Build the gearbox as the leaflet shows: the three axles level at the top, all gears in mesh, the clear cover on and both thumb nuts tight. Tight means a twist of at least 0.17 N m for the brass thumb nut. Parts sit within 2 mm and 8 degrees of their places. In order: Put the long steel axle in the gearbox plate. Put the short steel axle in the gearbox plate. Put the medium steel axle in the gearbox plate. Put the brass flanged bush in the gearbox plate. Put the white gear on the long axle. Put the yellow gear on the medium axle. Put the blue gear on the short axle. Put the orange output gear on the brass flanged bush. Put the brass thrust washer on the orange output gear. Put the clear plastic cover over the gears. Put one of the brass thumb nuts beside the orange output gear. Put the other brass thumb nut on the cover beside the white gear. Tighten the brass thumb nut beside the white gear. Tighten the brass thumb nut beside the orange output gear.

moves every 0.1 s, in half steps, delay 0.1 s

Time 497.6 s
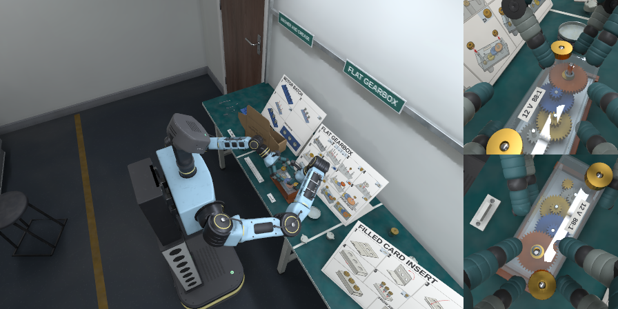C550 R561789447466591525558500582028t519478631i519522631m481521631r481479631e537750371 L552793463566553447437500422075t519545631i519454631m481459632r481539632e442778507

R497500499t500510500i500490500r500504500
Rt500505500i500496500m500498500r500504500
R497500499500502500500t500505500i500496500m500501500r500499500
Rt500502499i500497499m500494498r500505499
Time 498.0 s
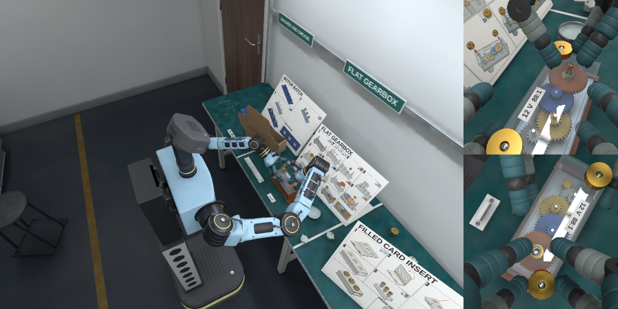C550 R561789447466591525558500582013t519486631i519515631m481520631r481481631e536750371 L552793463566553447437500422075t519545631i519454631m481459632r481539632e442778507

Rt500511495i500484493m500480492r500518493
Rt500518490i500472484m500467484r500531484
Rt500522487i500467478m500461476r500538476
Rt500514492i500478486m500465480r500534480
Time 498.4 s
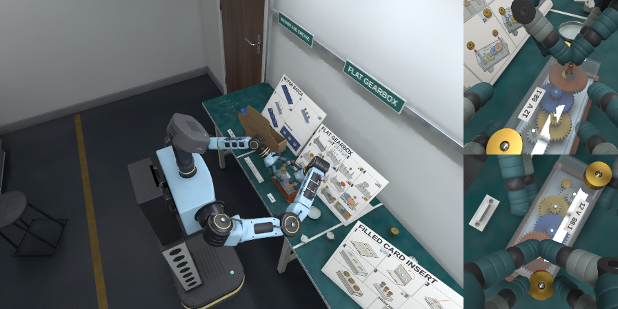C550 R561789448466591525558500581000t519494627i519505627m481518631r481483631e536750371 L552793463566553447437500422075t519545631i519454631m481459632r481539632e442778507

Rt500507496i500487492m500473487r500526487
Rt500501499i500497498m500482493r500517493
Rt500494502i500506502m500492498r500507498
Rt500493503i500509503m500495499r500504499
hold
R497500497500502500500t500503499i500496498m500485494r500514495
R497500499500516500500t500515492i500479488m500470485r500529485
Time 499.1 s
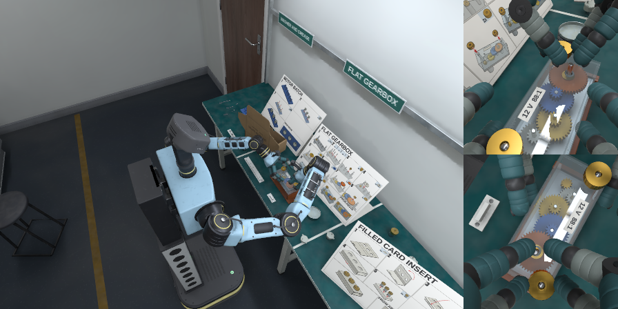C550 R561789448466591525558500581009t519487630i519512629m481519631r481482631e536750371 L552793463566553447437500422075t519545631i519454631m481459632r481539632e442778507

R498500501500534500500t500522487i500469479m500461475r500538476e502506474
R500498500500550500500t500517490i500475483
R502498499500560500500t500511494i500483489m500467481r500532482
R502498499500564500500t500505497i500491495m500475488r500523489
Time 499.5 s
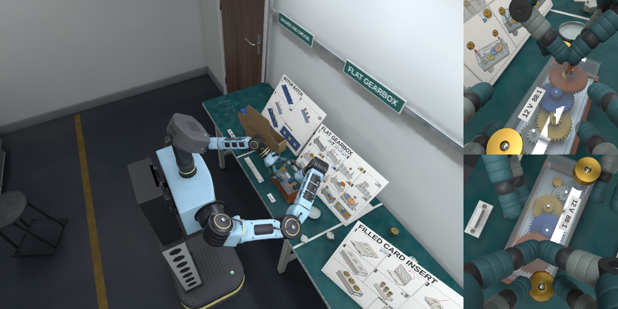C550 R561789448471591530572500570000t519494627i519504625m481517631r481484630e537752366 L552793463566553447437500422075t519545631i519454631m481459632r481539632e442778507

R503498501502564499500t500499501i500501500m500485494r500514495
R500498500502550499500t500492503i500510504m500495498r500504499
Rt500492503i500511504m500496499r500503499
Rt500496501i500505502m500492497r500506498
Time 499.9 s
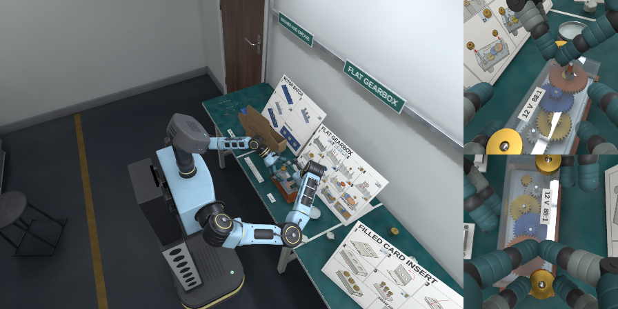C550 R562789448481591537589500546000t519491628i519506626m481518631r481484630e536754362 L552793463566553447437500422075t519545631i519454631m481459632r481539632e442778507

Rt500510495i500486493m500476490r500521491
Rt500521489i500471482m500463479r500534480
Rt500521489i500471481m500461476r500536478
Rt500514493i500480487m500464479r500533480
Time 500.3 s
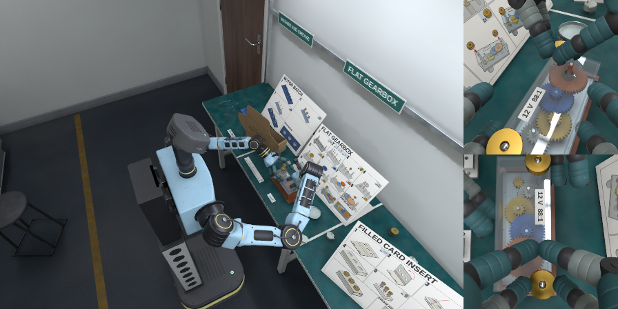C550 R562789449483591539591499541000t519493626i519504625m481518631r481485630e536755361 L552793463566553447437500422075t519545631i519454631m481459632r481539632e442778507

R497498499t500507497i500489494m500472486r500526487
Rt500501500i500498499m500480492r500517493
Rt500495503i500507503m500490497r500507498
R499498498500512500500t500491503i500512504m500495498r500502499
R500498500500530500500i500510504m500495499
R502500499500546500500t500505497i500493496m500481492r500517493
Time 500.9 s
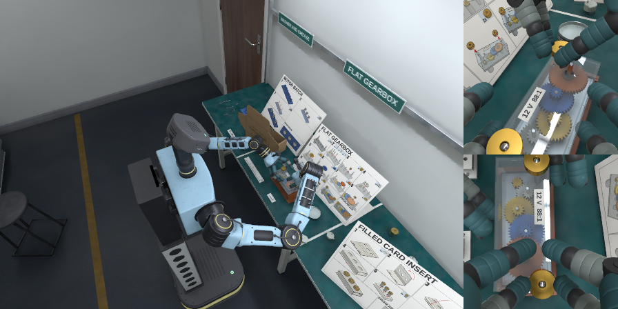C550 R563789449484591539592500539008t519487629i519511628m481519631r481483630e536755361 L552793463566553447437500422075t519545631i519454631m481459632r481539632e442778507

R502500499500558500500t500518490i500475485m500467482r500531483
R502498499500562500500t500523487i500468479m500461475r500537477
R504498499502564499500t500515492i500478485
R501498502502554499500t500509496i500486492m500469483r500529484
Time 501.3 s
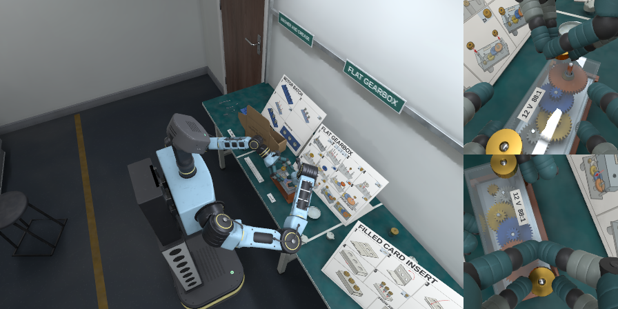C550 R564790448496591541599500510000t519494626i519503624m481516630r481485630e536756358 L552793463566553447437500422075t519545631i519454631m481459632r481539632e442778507

R499498504502536499500t500503499i500495497m500479490r500520491
Rt500497502i500504502m500488496r500511496
Rt500491504i500512505m500497499r500502500
hold
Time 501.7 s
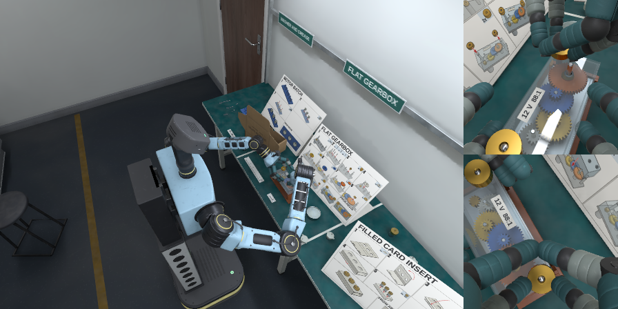C550 R564789448504591542600500491000t519491627i519506625m481517631r481484630e535758356 L552793463566553447437500422075t519545631i519454631m481459632r481539632e442778507

R497498505t500499500i500502501m500490496r500510497
Rt500513494i500482491m500474488r500525488
Rt500523487i500469479m500463477r500537477
Ri500472482m500463477r500537477
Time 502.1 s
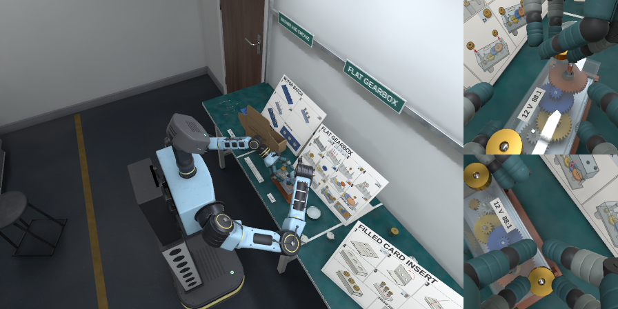C550 R564789448505591542599500490000t519493627i519505625m481517630r481483630e535758356 L552793463566553447437500422075t519545631i519454631m481459632r481539632e442778507

Rt500512494i500482489m500467481r500533481
Rt500508495i500487492m500471484r500530484
R497498503500494500500t500501499i500496497m500479490r500521490
R494496502500480500500t500489503i500511504m500494498r500506498
R492496502500448500500t500482505i500521506m500504501r500496501
R490494501500416500500i500520506m500505501r500495501
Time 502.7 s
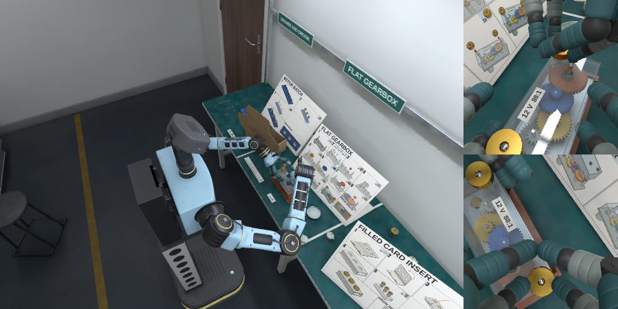C550 R564789448501591542600500498011t519484629i519511627m481518630r481482631e535757357 L552793463566553447437500422075t519545631i519454631m481459632r481539632e442778507

R487494500500392500500t500491503
R486496496500380500500t500498500i500505501m500503500
R487498493502376499500t500501500i500501501m500501500r500499500
R489500491503384501500t500502500i500499501
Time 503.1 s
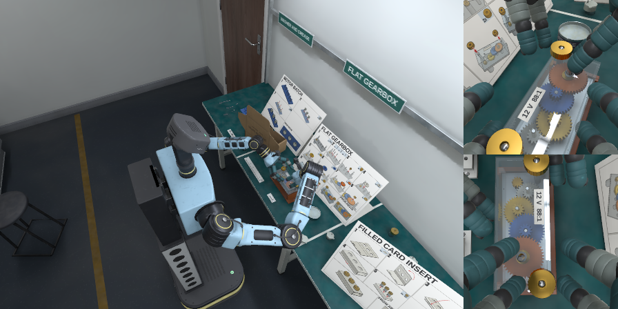C550 R562789448480591536588500548032t519476631i519524630m481522631r481479631e536755361 L552793463566553447437500422075t519545631i519454631m481459632r481539632e442778507

R492498494503416501500m500499500
hold
R495498497t500501500i500499500
hold
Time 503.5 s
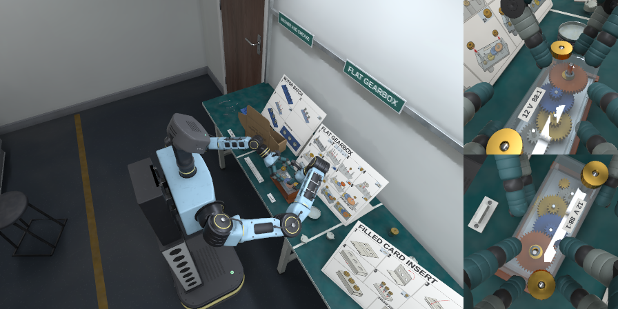C550 R561789448466590525559500581029t519477631i519523631m481521631r481479631e537750370 L552793463566553447437500422075t519545631i519454631m481459632r481539632e442778507

R497498497499498498500i500499500
Rt500501500i500498500
Rt500506500i500494500m500495500r500505500
R497500499
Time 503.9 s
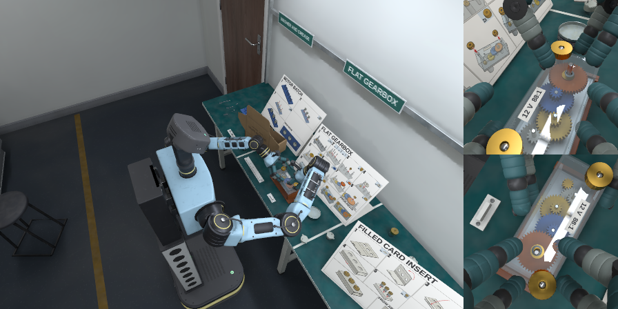C550 R561789447466591525558500582027t519478631i519522631m481521631r481479631e537750371 L552793463566553447437500422075t519545631i519454631m481459632r481539632e442778507

Rt500506500i500494500m500499500r500505500
Rt500506500i500494500
R497500499500502500500t500501499i500498499m500497499
Rt500507497i500489495m500485495r500513495
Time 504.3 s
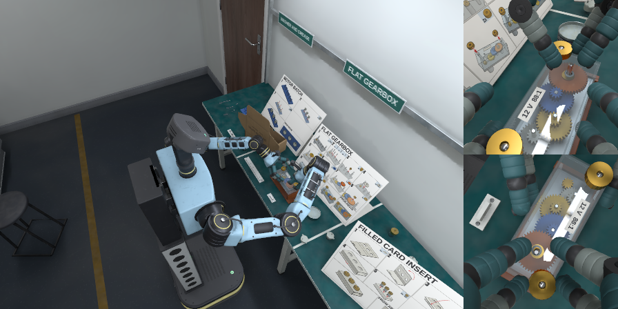C550 R561789447466591525558500582012t519486631i519515631m481521632r481482632e537750371 L552793463566553447437500422075t519545631i519454631m481459632r481539632e442778507

Rt500514493i500477488m500472488r500526488
Rt500522488i500468479m500462478r500537477
Rt500518489i500474482m500461476r500538476
Rt500511494i500484490m500469483r500530483
